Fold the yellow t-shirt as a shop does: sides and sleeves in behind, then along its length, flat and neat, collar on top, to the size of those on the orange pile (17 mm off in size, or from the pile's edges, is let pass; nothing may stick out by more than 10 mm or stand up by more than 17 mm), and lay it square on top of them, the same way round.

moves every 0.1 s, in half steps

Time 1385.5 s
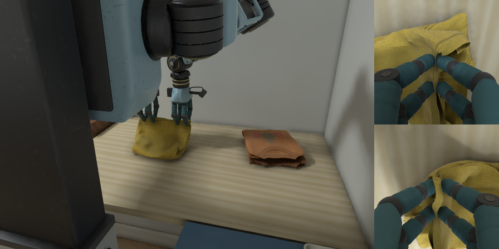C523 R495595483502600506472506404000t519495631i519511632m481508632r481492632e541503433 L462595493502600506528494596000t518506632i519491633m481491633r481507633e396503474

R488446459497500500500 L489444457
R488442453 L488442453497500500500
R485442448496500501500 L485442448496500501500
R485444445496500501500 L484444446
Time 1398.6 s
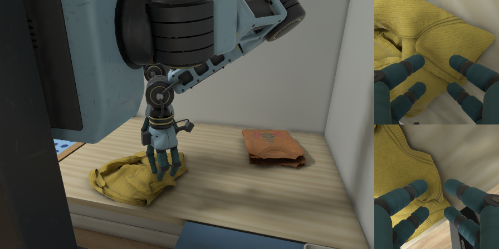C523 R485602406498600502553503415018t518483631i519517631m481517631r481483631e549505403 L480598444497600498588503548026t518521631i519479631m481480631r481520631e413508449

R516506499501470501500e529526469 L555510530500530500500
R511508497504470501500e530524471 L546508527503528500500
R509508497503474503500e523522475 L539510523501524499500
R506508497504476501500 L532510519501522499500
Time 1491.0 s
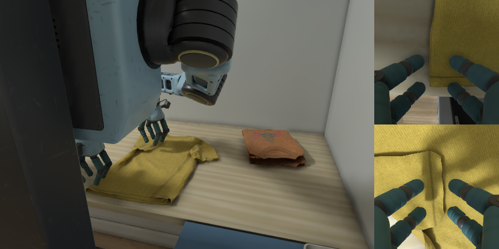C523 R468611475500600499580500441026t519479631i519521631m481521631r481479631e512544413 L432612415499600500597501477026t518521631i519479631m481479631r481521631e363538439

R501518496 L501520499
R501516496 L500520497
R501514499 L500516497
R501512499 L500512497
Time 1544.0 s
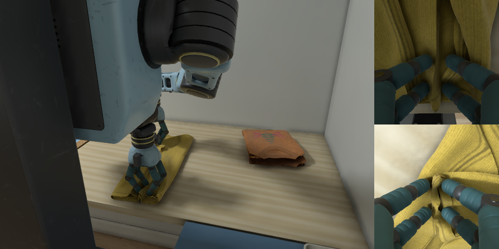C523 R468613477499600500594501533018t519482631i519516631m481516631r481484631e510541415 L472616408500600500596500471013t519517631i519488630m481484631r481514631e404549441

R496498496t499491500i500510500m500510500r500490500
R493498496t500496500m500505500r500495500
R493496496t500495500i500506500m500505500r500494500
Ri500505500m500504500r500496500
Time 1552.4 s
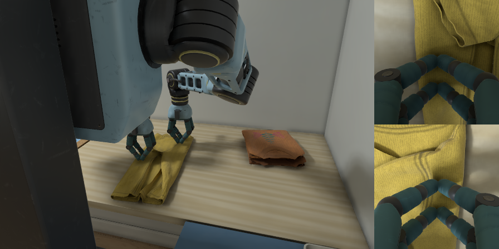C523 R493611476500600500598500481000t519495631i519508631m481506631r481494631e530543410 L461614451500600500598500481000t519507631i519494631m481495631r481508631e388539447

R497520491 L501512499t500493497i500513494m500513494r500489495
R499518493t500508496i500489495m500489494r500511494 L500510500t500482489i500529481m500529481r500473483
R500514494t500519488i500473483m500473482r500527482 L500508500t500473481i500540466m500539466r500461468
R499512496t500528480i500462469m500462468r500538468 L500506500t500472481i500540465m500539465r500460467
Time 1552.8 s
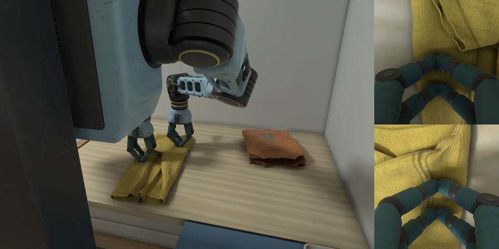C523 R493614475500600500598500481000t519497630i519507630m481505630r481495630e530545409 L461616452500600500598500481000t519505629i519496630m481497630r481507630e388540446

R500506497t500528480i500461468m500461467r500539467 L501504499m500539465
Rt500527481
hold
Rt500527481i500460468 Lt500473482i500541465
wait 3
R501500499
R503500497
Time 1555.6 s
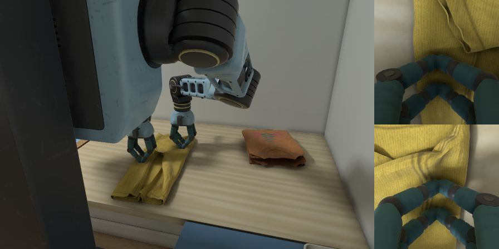C523 R495615475500600500598500481000t519498629i519507630m481505630r481495630e531545409 L461616452500600500598500481000t519505629i519496631m481498630r481507630e388540446

R492500500
R492500500
R492500500
hold
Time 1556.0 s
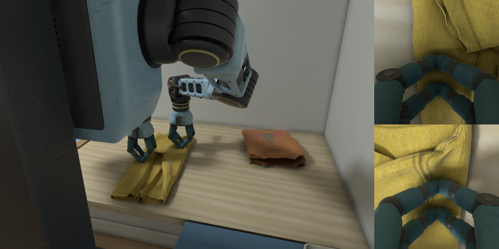C523 R494615475500600500598500481000t519498629i519507630m481505630r481495630e530545409 L461616452500600500598500481000t519505629i519496631m481498630r481507630e388540446

R493500499
hold
hold
R499498499
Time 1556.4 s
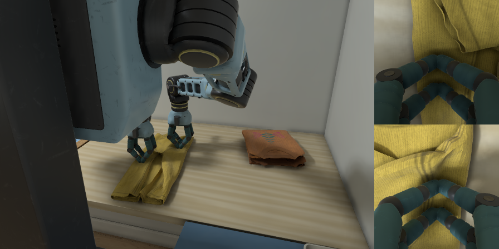C523 R493615475500600500598500481000t519498629i519507630m481505630r481495630e529545409 L461616452500600500598500481000t519505629i519496631m481498630r481507630e388540446

R500496497 L499500499
R501492499 L499496499
R501488499 L499490499
R499482499 L501482499
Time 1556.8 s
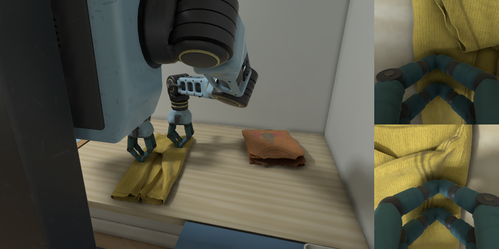C523 R493615475500600500598500481000t519498629i519507630m481505630r481495630e530545409 L461616452500600500598500481000t519505629i519496631m481498630r481507630e388540446

R499474499 L500474497
R500470497 L500470497
R500476497 L500478497
hold
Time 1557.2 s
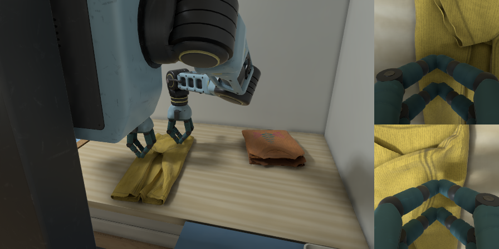C523 R493610475500600500598500481000t519498629i519507630m481505630r481495630e531543409 L461611451500600500598500481000t519505629i519496631m481498630r481507630e387538447

Rt500526481
L499498499i500540465m500538466
Rt500525481i500461467
R500498497t500522484i500464472m500465472r500535472 Lt499477486i500534473m500532474r500466475
R497492497500498500500t500512490i500475482m500477482r500524482 L499492493t499483491i500527481m500525482r500474483
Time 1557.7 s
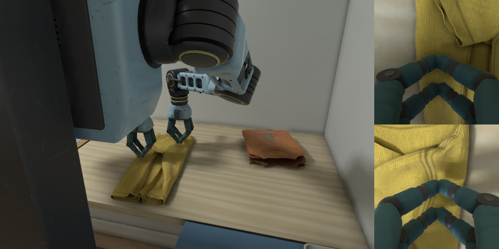C523 R493610475500600500598500481000t519498629i519507630m481505630r481495630e531543410 L461611451500600500598500481000t519505629i519496631m481497630r481507630e387538447

R494486494500494500500t500491499i500499496m500501496r500499496 L496486487t500489495i500518489m500516489r500483490
R492480494500492500500t500477502i500519501m500520501r500480501 L496480482t500496498i500508495m500507496r500492496
R489478494500490500500t500478503i500522503m500522503r500477503 L495478477t500500499i500502498m500501499r500499499
R486480494500488500500i500518503m500518503r500482503 L495480474m500501499
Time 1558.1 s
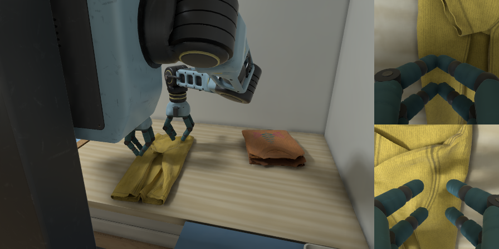C523 R491607475500600500599500486030t519476631i519522631m481521631r481478631e532542410 L461608449500600500598500481000t519507630i519494631m481495630r481508630e386537447

R482484493500486500500t500495500i500508501e490502504 L492482469i500502498
R477488491500486500500m500502500r500498500 L490488462
R473490493500484500500t500501500 L489492455t500499500i500503499
R469492491500482500500i500499500 L489496446t500503501i500498501m500497501r500501501
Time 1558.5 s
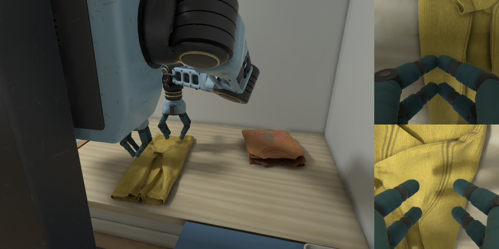C523 R487605474500600500600500495036t519474631i519526631m481526631r481474631e531542410 L459606442500600500598500481000t519508630i519494630m481495630r481508630e384537447

R463492491500480500500t500501500m500499500r500501500 L489498440t500502501
R460494491500478500500t500501500 L488498436m500498501r500500501
R459494490500478500500m500499500 L488498433i500500501m500500501r500498500
R458494491500478500500r500501500 L489500432t500499500i500501500m500501500r500497500
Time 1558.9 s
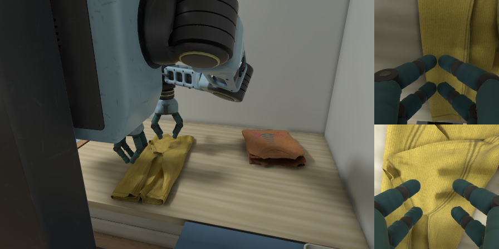C523 R480604473500600500600500508034t519475631i519525631m481525631r481475631e527542412 L457605432500600500598500481001t519509631i519492631m481492632r481508631e383539446

R459496490500480500500t500501500i500499500m500499500r500501500 L491500433t500498500i500502500m500502500
R460496491500480500500 L492502438t500497498i500508496m500509496r500493496
R465498490500482500500 L492504443t500486492i500524485m500525484r500476485
R466500491500482500500 L495506449t500476484i500536471m500537470r500464471
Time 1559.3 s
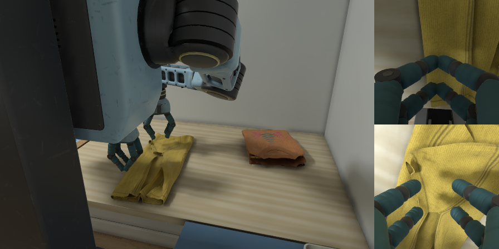C523 R474603471500600500598500519033t519476631i519524631m481525631r481475631e523541413 L455606421500600500598500481000t519507629i519496630m481495630r481506630e383541445

R472504491500484500500 L496508456t500482488i500529478m500530477r500470478
R473508493500486500500 L498510460t500489494i500520487m500522486r500479487
R477510491500490500500 L498510466t500496498i500511493m500512492r500488493
R480510491501492501500 L499508470t500502501i500501499m500502498r500498498
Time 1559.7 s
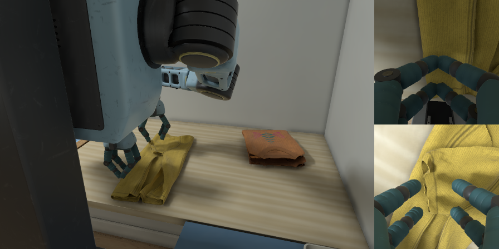C523 R469605470501600500596500527032t519476631i519524631m481525631r481475631e520541414 L454608415500600500598500481000t519508629i519496629m481495630r481506630e385544444

R483508494501492501500 L499508476t500503501i500499500m500500499r500501499
R490504496 L500506483i500499500
hold
Lt500490495i500515491m500517490r500484491
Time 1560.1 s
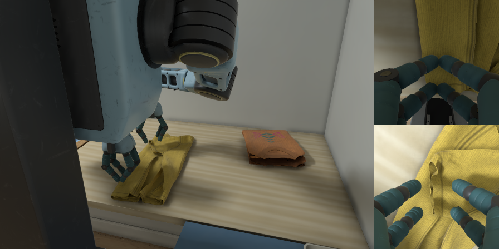C523 R467606470500600500595500530032t519476631i519524631m481524631r481475631e519542414 L454609412500600500598500481000t519510630i519495630m481494630r481508629e386545443

L500498497t500479488i500530478m500530477r500470478
Lt500477485i500532473m500532472r500467473
Lt500484490i500524482m500525481r500475482
Lt500491495i500515490m500516489r500484490
Lt500498499i500506496m500507496r500493496
Lt500504502i500496501m500497501r500503501
Lt500504502i500496502m500497501r500503501
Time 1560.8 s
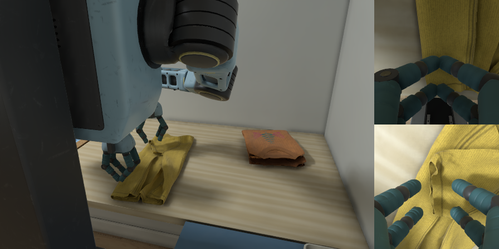C523 R467606470500600500595500530032t519476631i519524631m481524631r481475631e519542414 L454608412500600500598500481000t519509629i519496628m481494628r481507628e386545443

Lt500503501i500497501r500503501
Lt500495498i500508496m500508496r500493496
Lt500482491i500524484m500524484r500476484
Lt500474483i500535471m500534470r500465471
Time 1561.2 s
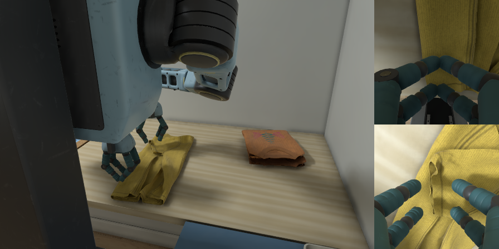C523 R467606470500600500595500530032t519476631i519524631m481525631r481475631e519542414 L454608412500600500598500481000t519508628i519498627m481496627r481506627e386545443

Lt500479486i500529476m500529475r500470476
Lt500485491i500521484m500521484r500478484
Lt500492496i500513492m500513492r500486492
Lt500498499i500504497m500504497r500495497
Lt500504502i500495502m500496502r500505502
Rt500501500i500499500m500499500r500501500 Lt500504502i500495502r500504502
R499502499t500503500i500495499m500494499r500506499 Lr500503502
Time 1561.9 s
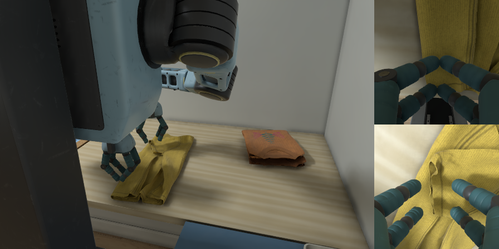C523 R467606470500600500595500530032t519476631i519524631m481524631r481476631e519542414 L454608412500600500598500481000t519511629i519495628m481493628r481508628e386545443

R499506499t500501500i500499500m500499500r500501500 Lt500492497i500511495m500512495r500488495
R496512499 Lt500480489i500527482m500528482r500472482
R496516499 Lt500474483i500534471m500535470r500465471
R496522499 Lt500480487i500527478m500528477r500471477
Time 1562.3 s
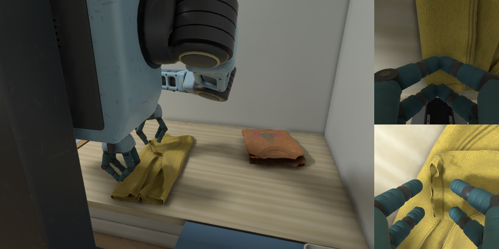C523 R467608470500600500595500530029t519477631i519523631m481523631r481477631e518542414 L454608412500600500598500481000t519508628i519498626m481496627r481506627e386545443

R496524499 Lt500487492i500519486m500521485r500479485
R499526499 Lt500493496i500511493m500512492r500487492
R500524497 Lt500499500i500502499m500503498r500496498
R501520499 Lt500504502i500494503m500496502r500504502
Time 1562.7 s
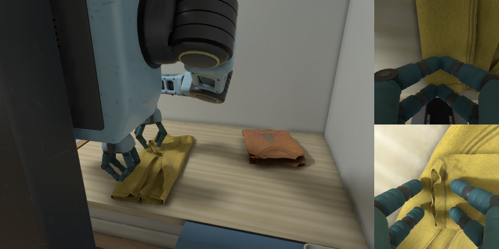C523 R466612470500600500595500530030t519477631i519523631m481523631r481477631e516544413 L454608412500600500598500481000t519509628i519498626m481495627r481506627e386545443

R500514497 Lt500504502
hold
R500502497 Lt500492496i500511494m500512494r500488494
R501500499 Lt500480489i500527481m500528481r500472481
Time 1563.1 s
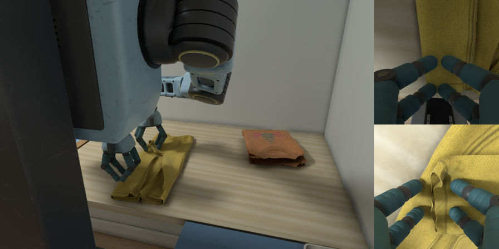C523 R466614470500600500595500530030t519477631i519523631m481523631r481477631e515544413 L454608412500600500598500481000t519511629i519495628m481494628r481508628e386545443

Rt500504500i500495500m500495500r500505500 Lt500474483i500535470m500535470r500465470
Lt500480488i500527479m500528477r500471478
Rt500504500m500495500r500505500 Lt500487493i500519487m500521485r500479486
Rt500504500i500495500m500495500r500505500 Lt500493497i500511494m500512493r500487493
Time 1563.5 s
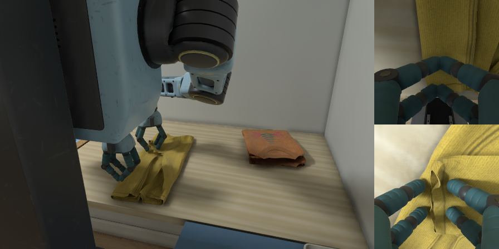C523 R466614470500600500595500530022t519481631i519519631m481519631r481481631e515544413 L454608412500600500598500481000t519508627i519498626m481496627r481506627e386545443

Rt500504500i500495500m500495500r500505500 Lt500499500i500502499m500503498r500497498
Rt500504500i500495500m500495500r500505500 Lt500504502i500494503m500496502r500504502
Rt500504500i500495500m500495500r500505500 Lt500504502
Rt500504500i500495500m500495500r500505500
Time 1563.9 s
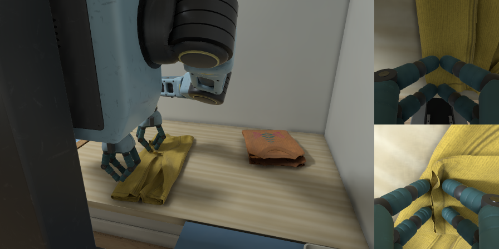C523 R466614470500600500595500530012t519486631i519513631m481513631r481487631e515544413 L454608412500600500598500481001t519512629i519494628m481493628r481509628e386545443

Rt500505500i500495500m500495500r500505500 Lt500492497i500511494m500512494r500488494
Rt500505500i500495500m500495500r500505500 Lt500480489i500527481m500528481r500472482
Rt500505500i500495500m500495500r500505500 Lt500474483i500535470m500535470r500465471
Rt500505500i500495500m500495500r500505500 Lt500480488i500527479m500529477r500471478
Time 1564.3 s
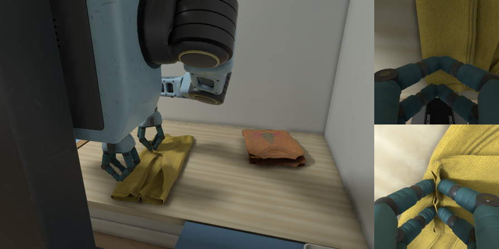C523 R466614470500600500595500530001t519491631i519509632m481508632r481492632e515544413 L454608412500600500598500481000t519508627i519498626m481496627r481505627e386545443

Rt500505500i500494500m500494500r500506500 Lt500487493i500519487m500521485r500479486
Rt500506499i500493499m500493499r500507499 Lt500493497i500511494m500513492r500488493
Rt500505498i500493497m500492497r500507497 Lt500499500i500502499m500504498r500497498
Rt500518491i500474485m500474485r500526485 Lt500504502i500494503m500496502r500504502
Rt500528482i500461470m500461470r500539470 Lt500504502
Rt500532477i500455461m500455461r500545461
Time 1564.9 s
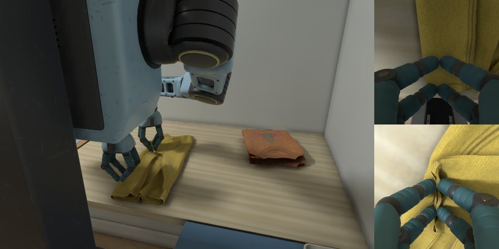C523 R466614470500600500595500530000t518492632i519508633m481507633r481493633e515544413 L454608412500600500598500481001t519511630i519494628m481493629r481509628e386545443

Rm500456461 Lt500492496i500511494m500512493r500488494
Lt500480489i500527481m500528481r500472482
Rm500457462 Lt500474483i500535471m500535470r500465471
R503500497 Lt500480488i500527479m500529477r500471478
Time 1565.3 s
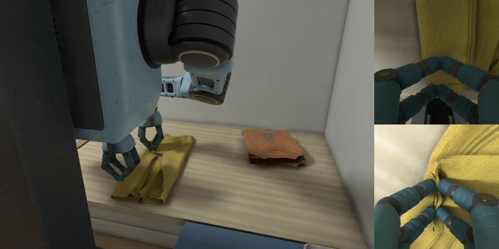C523 R466614470500600500595500530000t518493632i519508632m481506632r481494632e515544413 L454608412500600500598500481000t519508628i519498626m481496627r481505627e386545443

Lt500487493i500519487m500521486r500479486
Lt500493497i500511494m500513493r500488493
R501498499 Lt500499500i500502499m500503498r500497498
Lt500504502i500494503m500496502r500504502
R503498500 Lt500504502
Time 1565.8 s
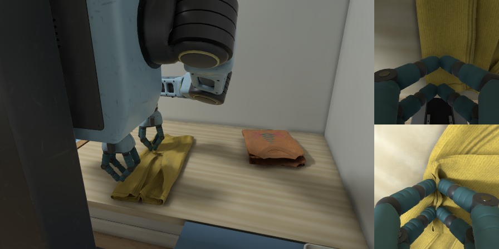C523 R467614471500600500595500530000t518493632i519508632m481506632r481494632e515544413 L454608412500600500598500481000t519511629i519495628m481493628r481508628e386545443

hold
Lt500492497i500511494m500512494r500488494
Lt500480489i500527481m500528481r500472481
Lt500474483i500535471m500535470r500465471
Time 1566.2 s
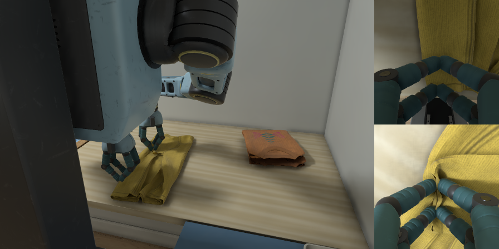C523 R467614471500600500595500530000t518493632i519508632m481506632r481494632e516544413 L454608412500600500598500481000t519508628i519499626m481496627r481506627e386545443

Lt500480488i500527479m500529477r500471478
Lt500487493i500519487m500521486r500479486
R501494499 Lt500493496i500511493m500512492r500487492
R503490497 Lt500499500i500502499m500503498r500496498
R504486499 Lt500504502i500494503m500496502r500504502
R504484499 Lt500504502
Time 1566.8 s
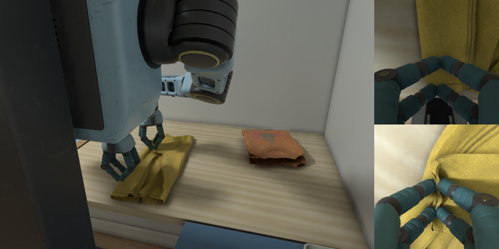C523 R467613471500600500595500530000t518493632i519508632m481506632r481494632e516544413 L454608412500600500598500481000t519510629i519496627m481494628r481507628e386545443

R506480500
R507480499 Lt500492496i500511494m500512494r500488494
Lt500480489i500527481m500528481r500472481
R503492497 Lt500474483i500535471m500535470r500465470
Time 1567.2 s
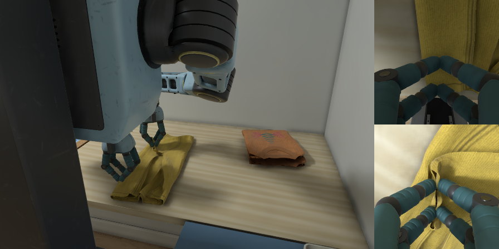C523 R468610471500600500595500530000t518493632i519508632m481506632r481494632e518543413 L454608412500600500598500481000t519508628i519498626m481496627r481506627e386545443

Lt500480488i500527479m500528477r500471478
Lt500486493i500519487m500521485r500479486
Lt500493497i500510494m500512493r500487493
Lt500499500i500501499m500503498r500497498
Lt500504502i500494503m500496502r500504502
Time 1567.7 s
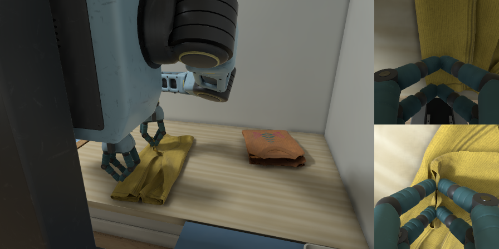C523 R468610471500600500595500530000t518493632i519508632m481506632r481494632e518543414 L454608412500600500598500481000t519509628i519498626m481495627r481506627e386545443

Lt500504502
hold
Lt500492496i500511494m500512494r500488494
Lt500480489i500527482m500528481r500472482
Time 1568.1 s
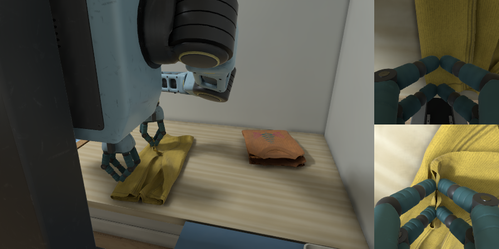C523 R468610471500600500595500530000t518493632i519508632m481506632r481494632e518543414 L454608412500600500598500481000t519511629i519495628m481494628r481508628e386545443

Lt500474483i500535471m500535470r500465471
Lt500481489i500526480m500527479r500472479
Lt500487494i500517488m500519487r500480487
Lt500494498i500509495m500511494r500489494
Lt500500501i500499500m500502499r500498499
Lt500504502i500494503m500496502r500504502
hold
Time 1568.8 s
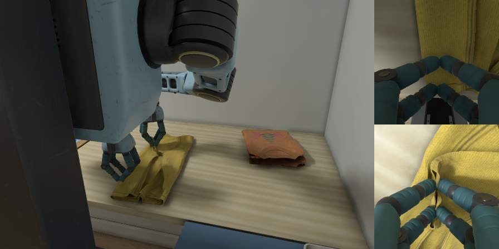C523 R468610471500600500595500530000t518493632i519508632m481506632r481494632e518543414 L454608412500600500598500481000t519511630i519495628m481493628r481508628e386545443

Lt500501500i500498501m500499500r500501500
R501496499 Lt500487493i500517489m500518489r500482489
R501492499 Lt500476485i500532475m500533475r500468475
R504486499500502500500 Lt500477485i500531474m500533473r500467474
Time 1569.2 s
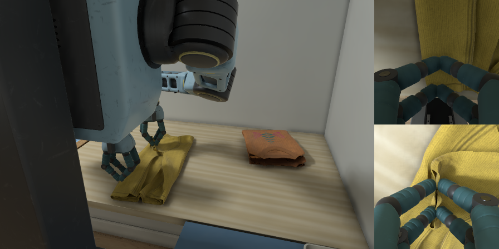C523 R468609471500600500595500530000t518493632i519508632m481506632r481494632e518543414 L454608412500600500598500481000t519508627i519498626m481496627r481506627e386545443

R506482497 Lt500484491i500523483m500525482r500475483
R510478496 Lt500491495i500515490m500517489r500483490
R511474494500502500500 Lt500497499i500506497m500508496r500492496
R514472494500504500500 Lt500503502i500497502m500498501r500501501
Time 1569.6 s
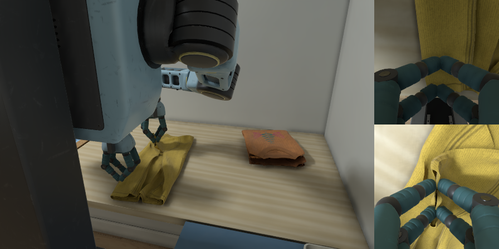C523 R470606471500600500596500529000t518493632i519508632m481506632r481494632e520542414 L454608412500600500598500481000t519509628i519498626m481495627r481507627e386545443

R514468494500506500500 Lt500505502i500494503m500496502r500504502
R517466495500506500500
R521462493500508500500e521496499 Lt500493497i500509495m500510495r500490495
R523462492500508500500 Lt500480489i500526482m500527481r500473482
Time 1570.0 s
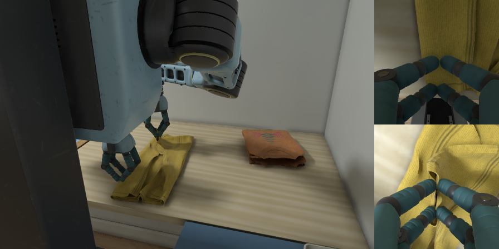C523 R473600470500600500597500525000t518493632i519508632m481506632r481494632e524540414 L454608412500600500598500481000t519509628i519497627m481495627r481507627e386545443

R526462492500508500500 Lt500473483i500534471m500534470r500466471
R527464490499508499500 Lt500480488i500527479m500528477r500472478
R527466490499508499500 Lt500487493i500519487m500520486r500480486
R527470490497508500500 Lt500493497i500510494m500511493r500489493
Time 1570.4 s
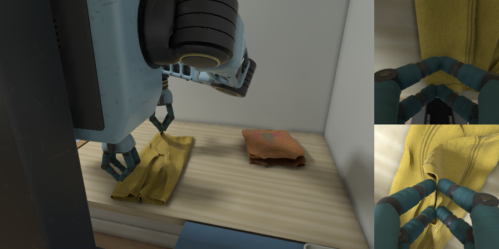C523 R477594469500600500598500520000t518493632i519508632m481506632r481494632e529539413 L454608412500600500598500481000t519508627i519498626m481496627r481506627e385545443

R526472492499508501500 Lt500499501i500501500m500503499r500497499
R523476492500508500500 Lt500505502i500494503m500496502r500504502
R521480493500508500500 Lt500504502i500494503
R518484493500506500500
